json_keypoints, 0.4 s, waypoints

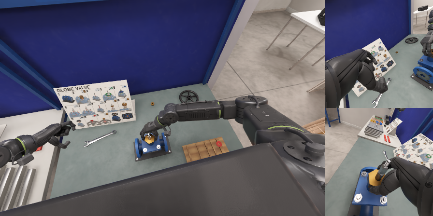R 322 5 182, -33 11 -94, 33 94 -1, 43, tips 13 11 105, 21 66 105, 5 67 105, -8 34 48, -18 34 44. L 359 303 321, 0 -40 -92, -93 33 -14, 25, tips 13 -13 90, 13 -66 91, 6 -36 62, -8 -33 56, -18 -33 50. Base. Head -13 58. Camera 120 -14 797, 51 -12 -85, -23 -97 0
{"right": {"points": [362.3, -8.4, 293.9, 311.6, -25.1, 181.9, 332.7, 34.2, 181.3], "thumb": [12.6, 11.2, 104.6], "index": [20.9, 66.1, 105.3], "middle": [5.4, 67.5, 105.3], "ring": [-8.3, 33.8, 48.2], "little": [-17.9, 34.0, 43.7]}, "left": {"points": [359.5, 351.0, 430.7, 338.0, 310.8, 317.4, 380.4, 295.7, 323.9], "thumb": [13.3, -13.0, 90.1], "index": [13.2, -66.1, 91.1], "middle": [5.6, -36.1, 62.5], "ring": [-8.1, -33.4, 55.7], "little": [-17.5, -33.1, 49.8]}, "base": [0.0, 0.0, 0.000], "head": [-0.231, 1.014]}

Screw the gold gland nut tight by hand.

{"right": {"points": [356.4, -19.2, 294.3, 307.3, -14.4, 182.3, 335.8, 23.7, 181.6], "thumb": [16.1, 43.7, 95.2], "index": [18.3, 49.6, 102.4], "middle": [4.9, 48.7, 100.0], "ring": [-8.7, 34.7, 47.2], "little": [-17.7, 34.4, 43.4]}, "left": {"points": [358.7, 350.7, 431.0, 337.2, 310.6, 317.6, 379.7, 295.5, 324.1], "thumb": [13.2, -13.0, 90.0], "index": [12.8, -66.5, 91.5], "middle": [5.5, -36.1, 62.1], "ring": [-8.2, -33.3, 55.6], "little": [-18.1, -33.2, 49.2]}, "base": [0.0, 0.2, 0.000], "head": [-0.230, 1.013]}
